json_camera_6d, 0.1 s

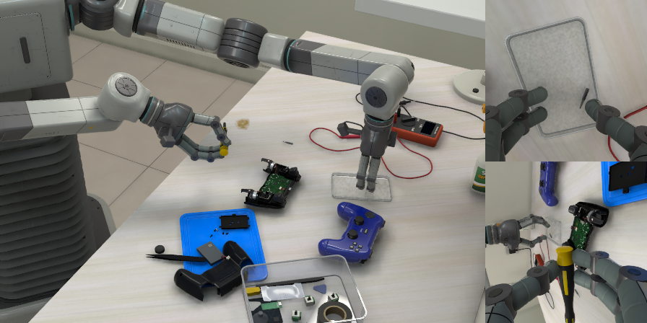R -46 -33 1439, 86 43 28, -51 69 51, 10, tips 0 -14 144, 12 13 146, -12 13 146. L 283 35 1508, 0 77 64, 37 -60 71, 39, tips 0 29 145, 12 -27 147, -12 -27 147. Camera 1738, 1 -79 -62
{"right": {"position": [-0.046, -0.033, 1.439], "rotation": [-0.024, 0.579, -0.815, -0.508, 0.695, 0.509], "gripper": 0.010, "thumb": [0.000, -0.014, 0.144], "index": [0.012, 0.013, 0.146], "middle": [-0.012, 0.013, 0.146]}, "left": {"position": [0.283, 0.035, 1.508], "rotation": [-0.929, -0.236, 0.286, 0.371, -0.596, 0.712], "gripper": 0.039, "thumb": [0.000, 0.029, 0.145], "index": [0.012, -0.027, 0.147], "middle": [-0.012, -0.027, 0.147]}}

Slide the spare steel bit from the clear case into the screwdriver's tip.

{"right": {"position": [-0.046, -0.033, 1.439], "rotation": [-0.024, 0.579, -0.815, -0.508, 0.695, 0.509], "gripper": 0.000, "thumb": [0.000, 0.014, 0.129], "index": [0.012, -0.010, 0.134], "middle": [-0.012, -0.012, 0.132]}, "left": {"position": [0.283, 0.039, 1.512], "rotation": [-0.929, -0.236, 0.286, 0.371, -0.596, 0.712], "gripper": 0.039, "thumb": [0.000, 0.029, 0.145], "index": [0.012, -0.027, 0.147], "middle": [-0.012, -0.027, 0.146]}}
